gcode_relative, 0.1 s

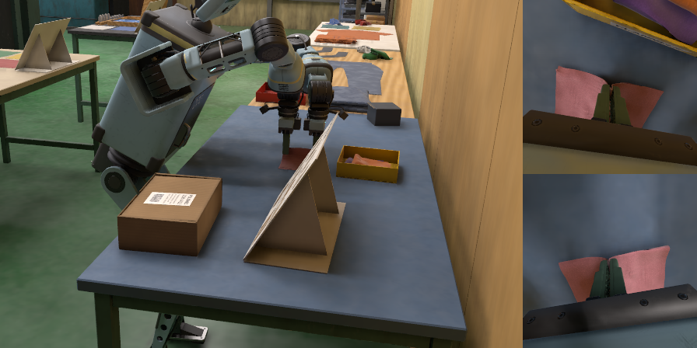R 403 6 37, 0 -1 -100, -2 100 -1, 3. L 503 9 37, 0 0 -100, 2 -100 0, 4. Base. Camera 646 -1947 662, -15 93 -34, 98 18 3

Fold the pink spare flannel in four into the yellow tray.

T1 G91 G1 X-0.2 Y-0.2 Z13.6 A0.0 B0.0 C0.0 S0.0
T2 G91 G1 X-0.1 Y0.4 Z13.5 A0.0 B0.0 C0.0 S3.7
